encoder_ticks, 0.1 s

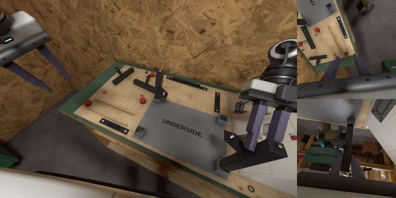R joints 120 49 -131 97 -30 106 51, 275 -251 219, -79 21 -58, -26 -97 -1, 30. L joints 128 76 -94 125 -77 105 -68, 367 340 285, 24 7 -97, -86 47 -18, 54. Torso joints 356. Base. Head 9 49. Camera 147 12 508, 65 10 -75, 15 -99 0
3414,2610,553,3155,1712,3254,2633,30,3500,2907,974,3473,1171,3241,1275,54,356,0,0,2048,2149,2604

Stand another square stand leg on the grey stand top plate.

3407,2607,552,3155,1711,3251,2632,0,3500,2908,974,3473,1171,3241,1274,54,357,0,0,2048,2149,2604
